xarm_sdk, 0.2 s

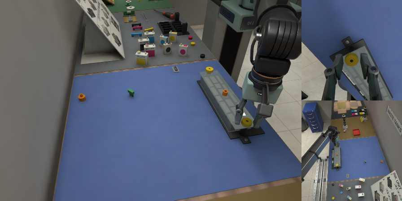R 758 -422 64, 0 0 -100, -45 -89 0, 35. Base. Camera 1093 -734 480, -74 11 -66, 17 98 -2
arm.set_servo_cartesian([758.4, -422.0, 64.0, 179.9, 0.1, -27.0])
arm.set_gripper_position(309)
base.move(0.0, 0.0, 0.0)

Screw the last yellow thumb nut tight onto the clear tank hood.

arm.set_servo_cartesian([758.5, -422.0, 63.9, 179.9, 0.1, 9.5])
